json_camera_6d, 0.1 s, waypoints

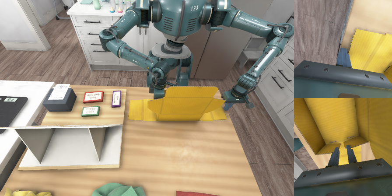R 53 18 738, -3 64 77, -2 76 -64, 24. L 458 58 802, -1 64 77, -100 0 -2, 0. Base. Camera 660, 2 -64 -77
{"right": {"position": [0.053, 0.018, 0.738], "rotation": [0.999, 0.037, 0.006, -0.025, 0.765, -0.644], "gripper": 0.024}, "left": {"position": [0.458, 0.058, 0.802], "rotation": [0.011, 0.766, -0.643, -1.000, -0.001, -0.018], "gripper": 0.000}, "base": [0.000, 0.000, 0.000]}

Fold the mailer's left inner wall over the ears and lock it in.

{"right": {"position": [0.052, 0.024, 0.747], "rotation": [0.999, 0.032, 0.009, -0.019, 0.777, -0.629], "gripper": 0.026}, "left": {"position": [0.444, 0.062, 0.801], "rotation": [0.012, 0.767, -0.641, -1.000, 0.001, -0.017], "gripper": 0.000}, "base": [0.000, 0.000, 0.000]}
